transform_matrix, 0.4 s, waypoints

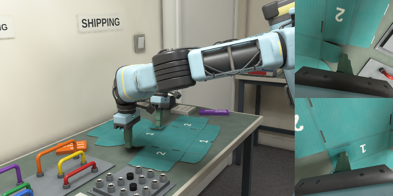R 586 -74 821, 1 26 -97, 0 97 26, 0. L 589 193 837, 1 1 -100, 0 100 1, 0. Base. Camera 104 1054 1265, 41 -87 -26, -91 -42 -4
right matrix: -1.000 0.000 0.009 0.586 0.002 0.965 0.261 -0.074 -0.008 0.261 -0.965 0.821; gripper: 0.000
left matrix: -1.000 -0.001 0.006 0.589 -0.001 1.000 0.011 0.193 -0.006 0.011 -1.000 0.837; gripper: 0.000
base: 0.000 0.000 0.000

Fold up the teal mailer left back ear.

right matrix: -1.000 0.001 0.007 0.586 0.002 0.965 0.263 -0.074 -0.007 0.263 -0.965 0.815
left matrix: -1.000 -0.003 0.007 0.589 -0.003 0.999 -0.054 0.159 -0.006 -0.054 -0.999 0.866
